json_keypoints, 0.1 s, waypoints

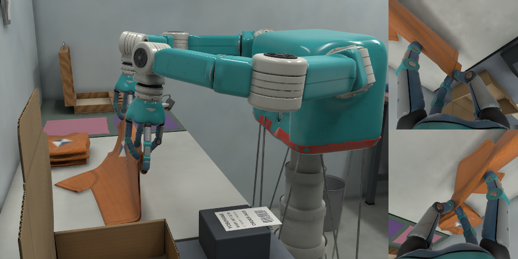R 547 -89 159, 15 2 -99, 99 7 15, 0, tips 0 -3 124, 75 0 122, 0 10 123, -76 0 122. L 524 258 161, 15 1 -99, -99 -6 -15, 0, tips 0 6 123, 76 0 122, 0 -8 123, -76 0 122. Base. Camera 573 1163 484, -18 -94 -28, -98 18 0
{"right": {"points": [529.0, -91.5, 277.7, 536.8, -89.9, 157.5, 556.5, -88.5, 160.5], "thumb": [0.0, -3.1, 123.7], "index": [75.3, 0.0, 121.9], "middle": [0.0, 10.0, 123.3], "ring": [-75.7, 0.0, 121.6]}, "left": {"points": [506.4, 256.9, 279.6, 514.6, 257.8, 159.4, 534.4, 259.0, 162.5], "thumb": [0.0, 5.7, 123.4], "index": [75.7, 0.0, 121.5], "middle": [0.0, -7.6, 123.4], "ring": [-75.8, 0.0, 121.7]}, "base": [0.0, 0.0, 0.000]}

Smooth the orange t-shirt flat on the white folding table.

{"right": {"points": [523.7, -91.7, 271.4, 530.4, -90.1, 151.1, 550.4, -88.7, 154.0], "thumb": [0.0, 25.5, 98.4], "index": [75.5, 0.0, 121.2], "middle": [0.0, -28.5, 87.9], "ring": [-76.0, 0.0, 122.0]}, "left": {"points": [501.2, 256.2, 272.6, 508.5, 257.3, 152.4, 528.2, 258.6, 155.3], "thumb": [0.0, -21.9, 99.8], "index": [75.9, 0.0, 121.5], "middle": [0.0, 30.7, 86.9], "ring": [-74.9, 0.0, 122.1]}, "base": [-0.8, 0.0, 0.000]}
